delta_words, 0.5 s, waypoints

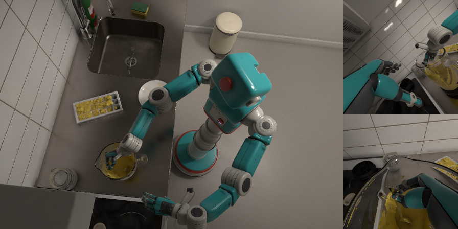R -201 955 122, -18 62 -76, -82 34 46, 0, tips 9 27 82, 17 33 83, 4 33 83, -6 28 37, -14 27 34. L -13 820 12, -40 86 33, 88 46 -12, 63, tips 10 8 81, 14 -69 82, 3 -70 83, -8 -70 80, -19 -69 68. Camera 1153, 5 94 35, 100 -5 0

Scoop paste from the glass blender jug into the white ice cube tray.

R up 19 away 10 tipnear 3t505526485i495489494m498484489r500500500l500500500 L near 1 tipaway 0
